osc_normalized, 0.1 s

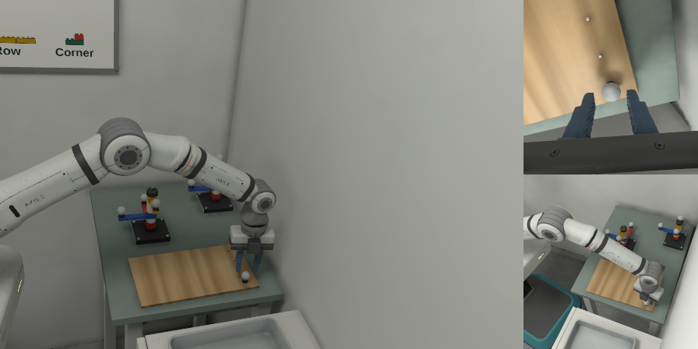R 726 171 61, 0 0 -100, 100 -1 0, 36. Camera 438 -899 968, 23 84 -49, 97 -18 14

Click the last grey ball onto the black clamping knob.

[0.001, -0.003, -0.041, 0.000, 0.000, 0.000, 0.34]
